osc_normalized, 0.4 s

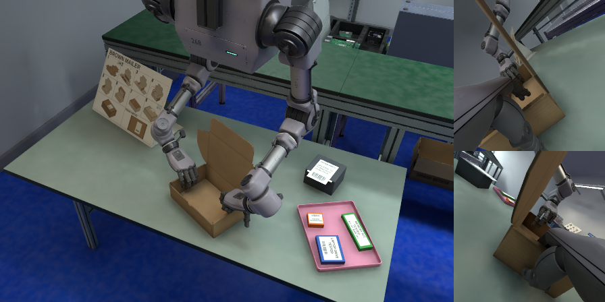R 110 -94 28, 8 27 -96, 25 93 28, 5, tips 15 37 122, 21 56 124, 5 57 124, -12 64 120, -31 61 109. L 157 136 49, -1 -19 -98, 27 94 -19, 96, tips 15 12 123, 26 -105 125, 5 -106 125, -11 -40 66, -27 -37 60. Base. Camera 948 610 1112, -64 -41 -65, -56 83 1

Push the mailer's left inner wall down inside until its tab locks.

[-0.009, -0.032, -0.035, -0.131, 0.041, 0.003, 1.00, 0.006, 0.027, -0.018, 0.000, -0.032, -0.008, 0.000, -0.028, -0.006, 0.002, -0.010, 0.000, -0.001, -0.006, -0.004, 0.000, 0.000, 0.000, 0.000, 0.000, 0.000, -1.00, 0.000, 0.000, 0.000, 0.000, 0.000, 0.000, 0.000, 0.000, 0.000, -0.001, -0.006, -0.005, 0.000, 0.000, 0.000, 0.000, 0.000, 0.000]
